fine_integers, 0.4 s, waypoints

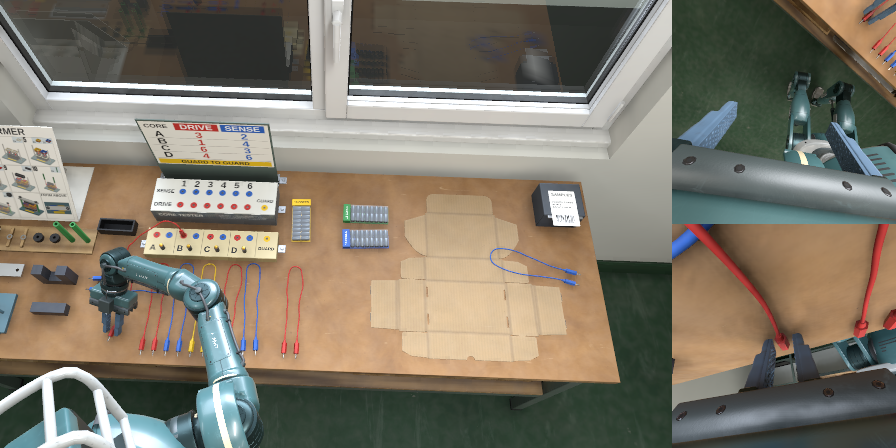R 450 59 776, -54 40 -74, -60 -80 0, 23. L 225 271 1116, 0 0 -100, 0 -100 0, 110. Base. Camera -117 -360 2196, 42 -16 -89, -34 -94 1
44970,5897,77559,-26009,8624,9963,2256,22527,27071,111633,-31415,-4,-8,11000,0,0,0

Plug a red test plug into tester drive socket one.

44965,5899,77356,-26019,8631,9940,0,22559,27079,111620,-31416,-2,-1,11000,-22,7,0
